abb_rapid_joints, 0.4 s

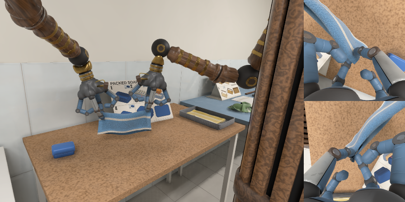R joints 10 17 -65 105 17 -101 82, 472 157 1016, 8 15 -98, 93 -38 2, 3, tips 0 -11 179, 34 0 132, 2 11 178, -34 0 132. L joints 70 72 -120 96 86 -60 6, 551 354 981, -10 -29 -95, -93 36 -1, 5, tips 0 11 179, 34 0 132, -1 -14 180, -34 0 132. Torso joints 630. Base. Camera -273 571 1292, 83 -49 -27, -50 -87 4
T_ROB_R: MoveAbsJ [10.4,17.2,-65.1,104.5,16.9,-100.8,82.0], vmax, fine, tool0;
T_ROB_R: g_MoveTo 2.7;
T_ROB_R: Set_thumb [0.0,-11.1,178.9];
T_ROB_R: Set_index [34.0,0.1,132.4];
T_ROB_R: Set_middle [2.0,11.2,178.5];
T_ROB_R: Set_ring [-34.3,-0.1,132.4];
T_ROB_L: MoveAbsJ [69.6,72.0,-119.9,96.2,86.0,-59.7,6.2], vmax, fine, tool0;
T_ROB_L: g_MoveTo 5.3;
T_ROB_L: Set_thumb [0.0,10.9,179.0];
T_ROB_L: Set_index [34.2,-0.1,132.0];
T_ROB_L: Set_middle [-1.4,-14.0,180.2];
T_ROB_L: Set_ring [-34.2,0.2,132.1];
Set_torso [630.0];
Set_base [0.0,0.0,0.0];

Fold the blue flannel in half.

T_ROB_R: MoveAbsJ [10.4,17.0,-65.2,104.7,16.7,-100.8,82.1], vmax, fine, tool0;
T_ROB_R: g_MoveTo 0.0;
T_ROB_R: Set_thumb [0.0,-7.4,177.6];
T_ROB_R: Set_index [33.8,0.1,132.4];
T_ROB_R: Set_middle [-0.3,2.8,173.7];
T_ROB_R: Set_ring [-34.7,-0.1,132.5];
T_ROB_L: MoveAbsJ [69.7,72.1,-120.0,96.4,85.9,-59.6,6.3], vmax, fine, tool0;
T_ROB_L: g_MoveTo 0.2;
T_ROB_L: Set_thumb [0.0,6.9,176.7];
T_ROB_L: Set_index [34.4,-0.1,132.3];
T_ROB_L: Set_middle [0.5,-5.7,175.9];
T_ROB_L: Set_ring [-34.3,0.3,132.4];
Set_base [25.0,-81.5,-13.4];
